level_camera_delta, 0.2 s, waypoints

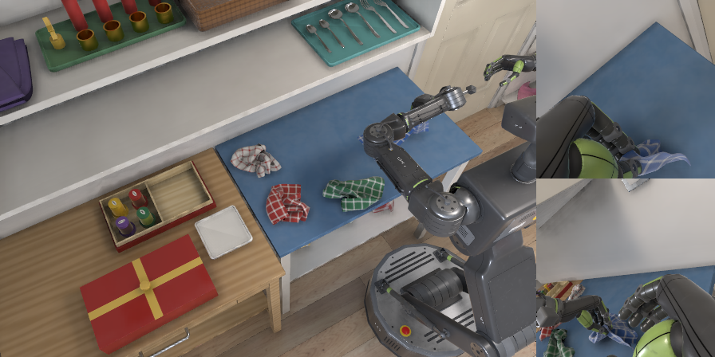R 759 1144 1135, -70 34 -62, -66 -1 75, 40, tips 15 19 124, 21 74 125, 4 75 126, -12 75 122, -28 77 109. L 534 1284 1087, 3 100 -3, 45 -4 -89, 0, tips 16 -37 125, 21 -51 126, 4 -49 127, -13 -47 122, -28 -49 109. Base. Camera 2206, -3 84 54, 100 4 0

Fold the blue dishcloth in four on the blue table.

R499501500501500499501t500500500i500499501m500500500r500500500l500500500 L501440493504502503500t501482494i499509497m499506497r500500500l500500500 B500500500
